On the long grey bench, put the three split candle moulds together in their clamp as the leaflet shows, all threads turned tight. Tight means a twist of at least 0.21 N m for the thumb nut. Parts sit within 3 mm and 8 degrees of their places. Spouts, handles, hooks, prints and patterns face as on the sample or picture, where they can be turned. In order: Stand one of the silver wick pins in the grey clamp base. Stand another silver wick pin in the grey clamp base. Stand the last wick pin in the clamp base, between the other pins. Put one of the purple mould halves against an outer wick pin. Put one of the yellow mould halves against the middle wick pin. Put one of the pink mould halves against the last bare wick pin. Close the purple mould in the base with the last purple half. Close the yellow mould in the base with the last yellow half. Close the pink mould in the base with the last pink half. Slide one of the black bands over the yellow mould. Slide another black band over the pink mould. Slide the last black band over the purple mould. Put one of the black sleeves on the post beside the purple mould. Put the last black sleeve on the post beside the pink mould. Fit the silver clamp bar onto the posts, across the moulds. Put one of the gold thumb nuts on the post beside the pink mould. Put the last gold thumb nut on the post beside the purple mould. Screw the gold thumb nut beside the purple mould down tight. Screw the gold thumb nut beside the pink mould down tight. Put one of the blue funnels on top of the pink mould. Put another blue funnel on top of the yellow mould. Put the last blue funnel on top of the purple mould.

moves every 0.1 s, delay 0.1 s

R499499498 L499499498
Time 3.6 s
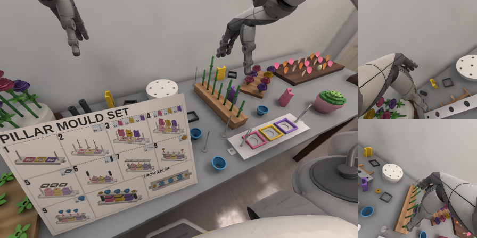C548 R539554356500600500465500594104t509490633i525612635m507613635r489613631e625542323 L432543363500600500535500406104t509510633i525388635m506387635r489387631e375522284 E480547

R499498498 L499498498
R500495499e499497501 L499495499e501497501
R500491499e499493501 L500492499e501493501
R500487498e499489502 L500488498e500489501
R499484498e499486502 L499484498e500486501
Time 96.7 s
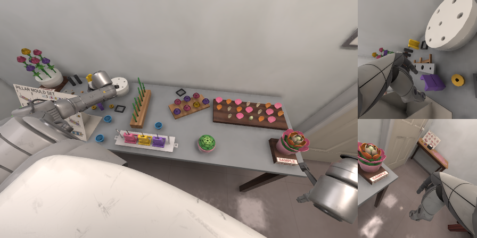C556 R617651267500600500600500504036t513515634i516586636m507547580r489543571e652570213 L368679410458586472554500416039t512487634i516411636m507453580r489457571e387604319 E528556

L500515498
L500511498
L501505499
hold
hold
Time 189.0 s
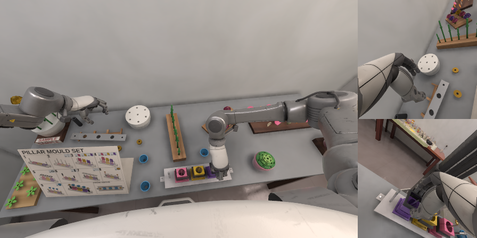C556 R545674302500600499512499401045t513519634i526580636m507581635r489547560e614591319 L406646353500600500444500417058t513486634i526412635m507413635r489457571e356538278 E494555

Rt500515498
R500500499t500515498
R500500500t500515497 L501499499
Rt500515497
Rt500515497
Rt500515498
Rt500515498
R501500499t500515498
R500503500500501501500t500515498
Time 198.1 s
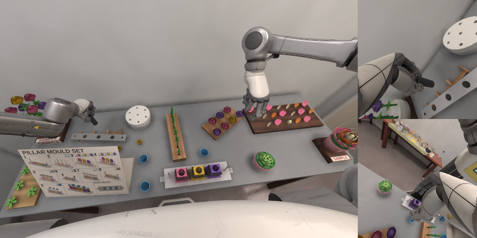C556 R570617342500600500511500401058t513514634i526588636m507588635r489544571e628552316 L388659361473596503491500400017t516465634i525431635m507433635r489453560e359548285 E494555

L552486482499508499500t500489497e505502507
Re499498503 L551487481499508499500t500489497
L551487482500507500500t500489497
L551488482500507500500t500489497
L551489482499507500500t500489497
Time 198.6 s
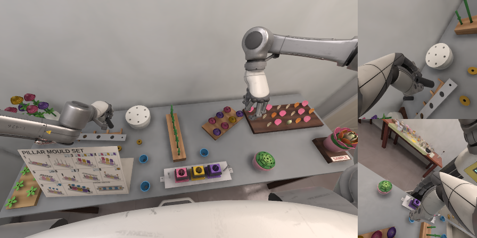C556 R570617342500600500511500401058t513514634i526588636m507588635r489544571e627551317 L415652352474596507477500403017t516465634i526431635m507433635r489453560e361547289 E494555

L551489483500507500500t500489497e518502525
L551489482500507500500t500489497e520502527
L551490481500507500500t500489497e523505528
L551490482500508500500t500489497e526505529
L551490482499508500500t500489497e529506531
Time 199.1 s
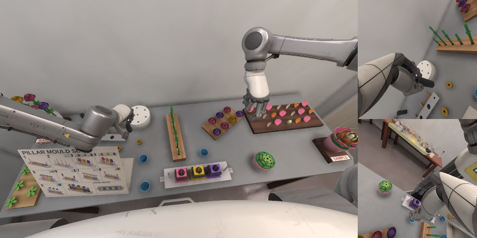C556 R570617342500600500511500401058t513514634i526588636m507588635r489544571e627551316 L443647343475596510464500407017t516465634i526431635m507433635r489453560e370550302 E494555

L551491481499507500500t500489497e534507531
L551491482500507499500t500489497e537507530
L552491482500507499500t500489497e541508529
L551492481500507500500t500489497e542508527
L551492481500508500500t500489497e548506526
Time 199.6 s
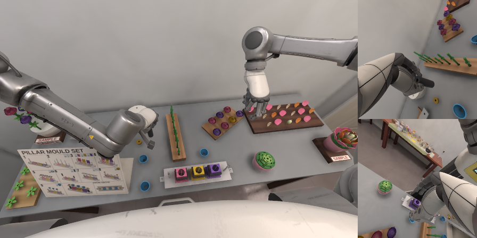C556 R570617342500600500511500401058t513514634i526588636m507588635r489544571e627551316 L471642334477596513452500412017t516465634i526431635m507433635r489453560e389554318 E494555

L551493481500508500500t500489497e548506523
L551494481500507500500t500489497e551507520
L551493481500507499500t500489497e551506516
L550494481500508499500t500489497e550503513
L550496481500508500500t500489497
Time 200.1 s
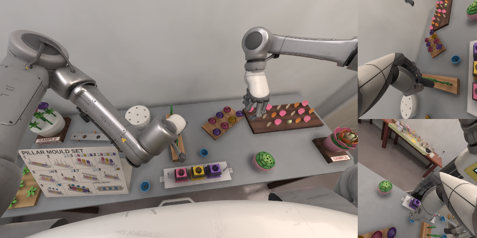C556 R570617342500600500511500401058t513514634i526588636m507588635r489544571e627552316 L498639324478596516440500420017t516465634i526431635m507433635r489453560e416558330 E494555

L551497482500507500500t501489497
L551497482500507499500t501489497e550505503
L551498481500508499500t501489497e551502500
L551500481500508499500t501489497
L550502481500508499500t501489497
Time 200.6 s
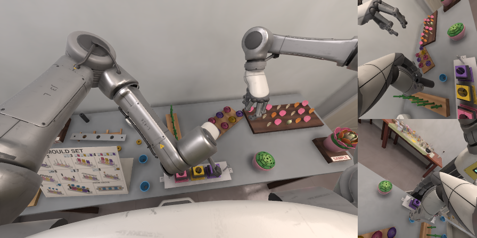C556 R569617342500600500511500401058t513514634i526588636m507588635r489544571e626551316 L526638315480596519430499429017t516465634i526431635m507433635r489453560e445560333 E494555

L550505481500507499500t501489497e546508492
L549508482500507499500t501489497e544512489
L544513484500507499500t501489497e530531487
L537517486500506499500t501489497e517551484
L525523490500504499500t501489497e505557483
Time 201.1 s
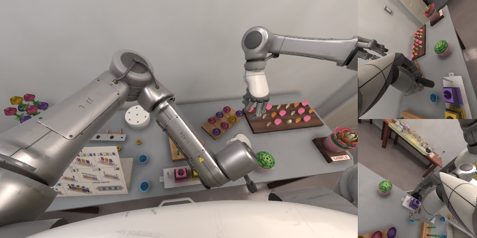C556 R569617342500600500511500401058t513514634i526588636m507588635r489544571e626551317 L552643306483596521421499438017t516465634i526431635m507433635r489453560e468568328 E494555

L514526494t501489497e499553482
L505525497501501499500t501489497e494544484
L500521498t501489497e491535487
L498512499t501489497e493520493
Lt501489497e496507498
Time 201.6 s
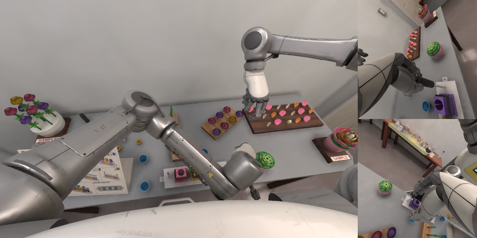C556 R569617342500600500511500401058t513514634i526588636m507588635r489544571e626551317 L559655304484596521419499441017t516465634i526431635m507433635r489453560e469593319 E494555

Lt501489497
Lt501489497
Lt501489497
hold
L498499499
L497500499
L497500499
hold
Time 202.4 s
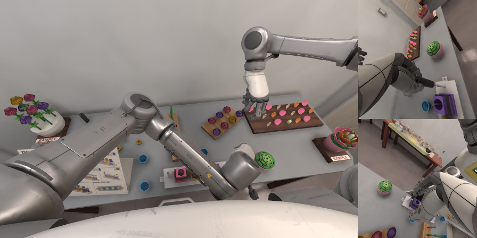C556 R569617342500600500511500401058t513514634i526588636m507588635r489544571e626551317 L558656304484596522419500441017t516465634i526431635m507433635r489453560e467595319 E494555

hold
L499500497500500498500e496506498
L498502496500500497500e492513496
L498506497e492516494
L498510498500500499500e494517492
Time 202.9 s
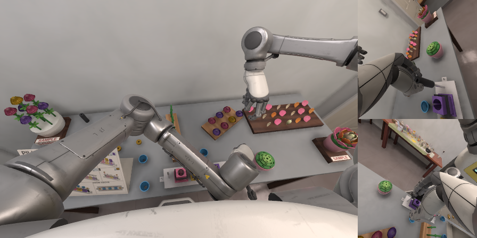C556 R569617342500600500511500401058t513514634i526588636m507588635r489544571e626551317 L558656304486597521419502441017t516465634i526431635m507433635r489453560e465597318 E494555

L499517499e493522488
L499524499e492527484
L499527499e491529481
L499527499e491529480
L499527499e492528479
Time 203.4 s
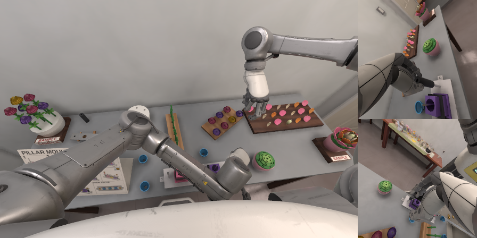C556 R569617342500600500511500401058t513514634i526588636m507588635r489544571e626551317 L558667304487597521419502441017t516465634i526431635m507433635r489453560e462610311 E494555

L499527499e492526479
L499523498e493524479
L498518498e494520481
L499509499t501489497i499506498e496512488
L499502499
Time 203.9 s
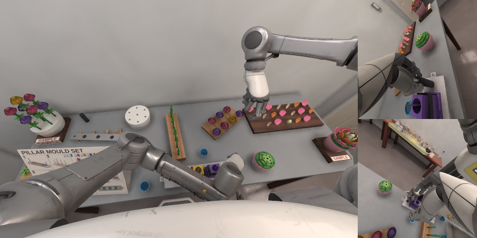C556 R569616342500600500511500401058t513514634i526588636m507588635r489544571e626551317 L558680304487597521419502441017t516465634i526431635m507433635r489453560e458623299 E494555

L499500499
hold
Lt501492498i499504499m500504498
Lt500497500i500501500m500501500e499502497
Lt500501500i500499500m500499500e499505494
hold
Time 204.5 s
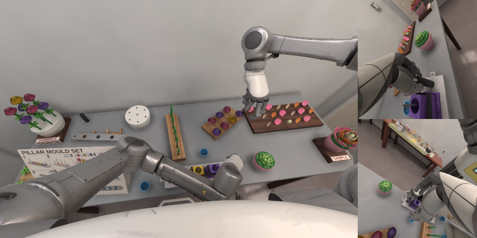C556 R569617342500600500511500401058t513514634i526588636m507588635r489544571e626551317 L558681304487597522419502441017t516465634i526431635m507433635r489453560e458625298 E494555

Li500499500m500499500
Lt500501500i500499500m500499500
Lt500503500i500497500m500497500
Lt499507500i500494500m500493500r500502503
Lm500495500r500503507
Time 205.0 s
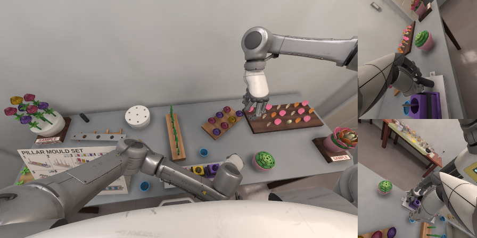C556 R569617342500600500511500401058t513514634i526588636m507588635r489544571e626551317 L558681304487597521419502441021t516467634i526428635m507431636r489453560e457626297 E494555

Li500498500r500503507
Lt500501500r500502507
Li499502500r500501505e500503497
L499498499e499506494
L499494499e499503497
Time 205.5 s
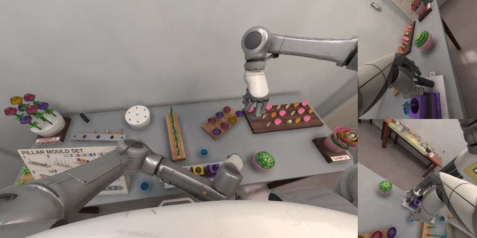C556 R569617342500600500511500401058t513514634i526588636m507588635r489544571e626551317 L558681304487597521419502441032t515473634i526425635m507426636r489457569e457627296 E494555

L499487499i500501500
L499478499
L498472499
L497473499e502487514
L497479500e502487514
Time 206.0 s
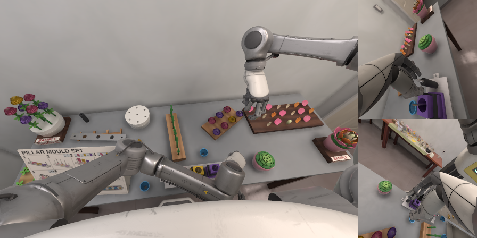C556 R569616342500600500511500401058t513514634i526588636m507588635r489544571e626551317 L558672304487597521419502441031t515473634i525426635m507426636r489457571e457626297 E494555

L498488500e502493507
Le501498502
hold
hold
Lt500501500i500498501m500501499
Lt499509502i499488503m499509494
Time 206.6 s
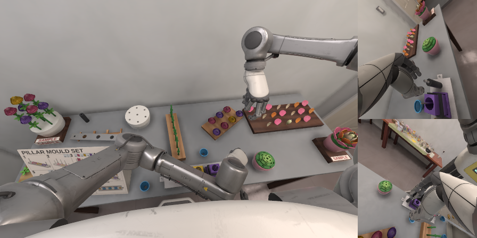C556 R569617342500600500511500401058t513514634i526588636m507588635r489544571e626551317 L557667304487597521419502441031t515473634i525426635m507426636r489457571e457623300 E494555

Lt496522502i496476503m498521476
Lt495529500i493469499m499526457
Lt496528497i493474496m501516455
Li494485496m501505470
Li497494498m501500488
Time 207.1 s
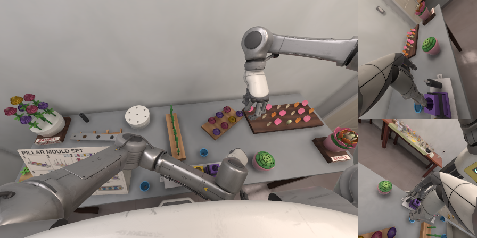C556 R569617342500600500511500401058t513514634i526588636m507588635r489544571e626551317 L557667304487597521419502441067t509505635i518391635m506453588r489457571e457623300 E494555

Lm500500496
hold
L496494499500499500500t501496500i500504501
L492484500t501492501i500507501
L483476504501497500500t502490501i500510501e491492511
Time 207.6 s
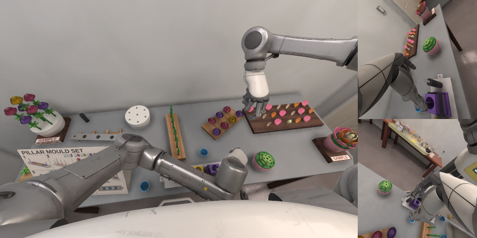C556 R569617342500600500511500401058t513514634i526588636m507588635r489544571e626551317 L556665304487597521420502440069t509507634i516391635m506453581r489457571e457623300 E494555

L472472509501496501500t502490500i500510500e485480523
L463472513501495502500t502490500i500510500e477478525
L457475516502493502500t502491500i500510500e470485517
L453481517502492502500t502491500i500511500e465491510
L450486517502493503500t502490500i500511500
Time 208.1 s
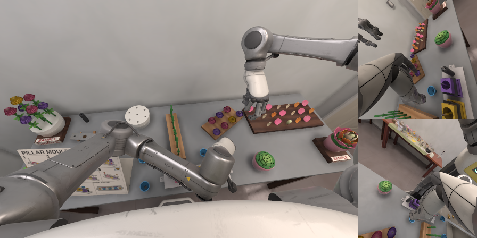C556 R569617342500600500511500401058t513514634i526588636m507588635r489544571e626551317 L539652310484596522426503433046t512492634i516407636m506453581r489457571e446616309 E494555

L450489518502493503500t502490500i500511500
L450492519502492503500t502490500i500505500
L449495519501492503500i500505500e457491501
L449497518501492503500t499500499i500505499m500500499e456489500
L448498519502492503500t500492498i501515497m500500497r500499498e456488496
